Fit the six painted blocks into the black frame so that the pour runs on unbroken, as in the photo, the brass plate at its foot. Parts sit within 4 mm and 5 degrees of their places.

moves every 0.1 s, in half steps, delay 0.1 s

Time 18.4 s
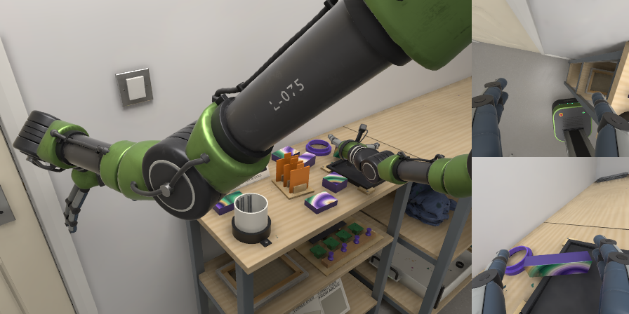C530 R591637507529526592593514466126t500425646i512574646m488574647e616581380 L420620406490599513577499564126t500575645i512426647m488426647e485555342

R501546498
R501536498
R501526498
hold
hold
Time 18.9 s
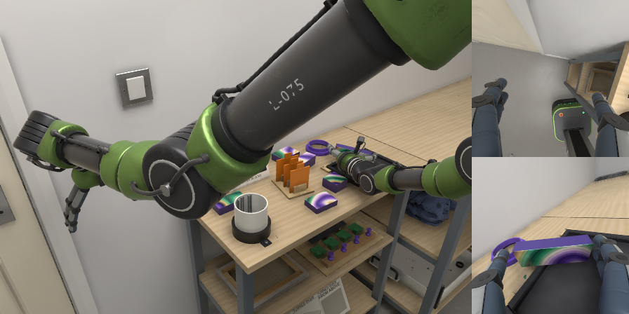C530 R591646507530525592593514466126t500425646i512574646m488574647e614581386 L420620406490599513577499564126t500575645i512426647m488426647e485555342

hold
Rt500504500i500495500m500496500
R501500498t500512500i500488500m500488500
Rt500508501i500496501m500495501
Rt500509502i500493502m500493502
Rt500523504i500482504m500482504
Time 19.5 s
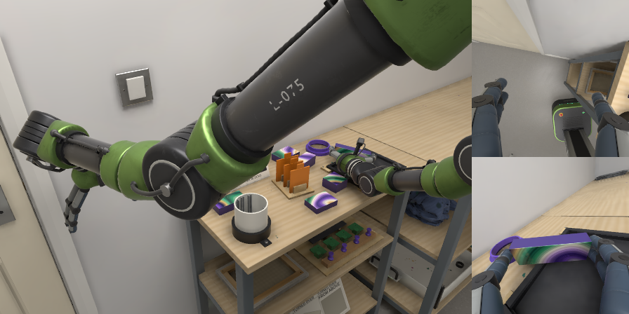C530 R591647507530525592593514466116t500433646i512566647m488567647e614581386 L420620406490599513577499564126t500575645i512426647m488426647e485556342

Rt500538502i500469503m500468503
Rt500539501i500468503m500468503
Rt500539500i500468502m500467502
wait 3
R503490499
R503480499
R503462499498500499500
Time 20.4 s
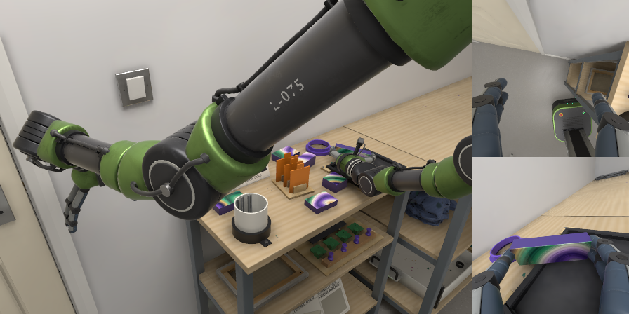C530 R591647507530525592593514466112t500436646i512565647m488566648e614581386 L420620406490599513577499564126t500575645i512426647m488426647e485556342

R501452498493500496500
R502456501485502491500
R500470500474502484500
R500478500465500481500
R500482500458498481500
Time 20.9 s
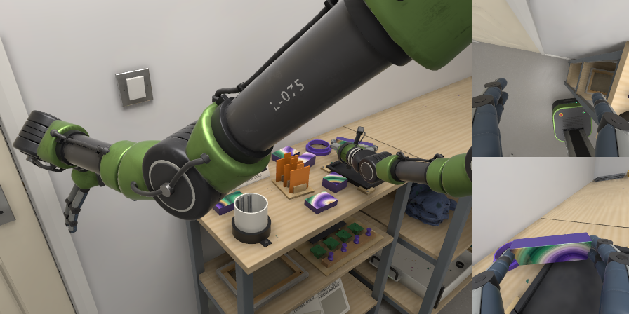C530 R591639507532531589593506464112t500436646i512565647m488566648e616581380 L420620406490599513577499564126t500575645i512426647m488426647e485556342

R502478501452494480500
R500476500446490481500
R498478499441484482500
R497482498435478484500
R497490498431472483500
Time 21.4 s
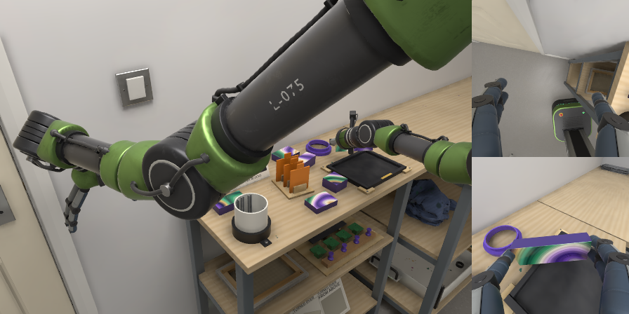C530 R590636507534556575594480472112t500436646i512565647m488566648e616581380 L420620406490599513577499564126t500575645i512426647m488426647e485555342

R497496498427468485500
R498510499420462488500
R497522501413458493500
R496532502408456497500
R496538502406456501500
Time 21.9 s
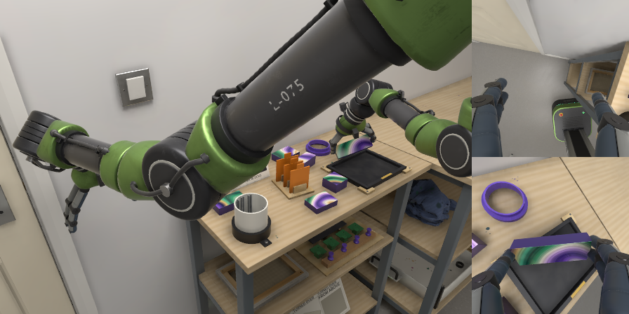C530 R589637506526586543593466512112t500436646i512565647m488566648e610582399 L420620406490599513577499564126t500575645i512426647m488426647e485556342

R496536502411462504500
R496532502417468505500
R497522501430478504500
R498514499444484503500
R501506498462492500500
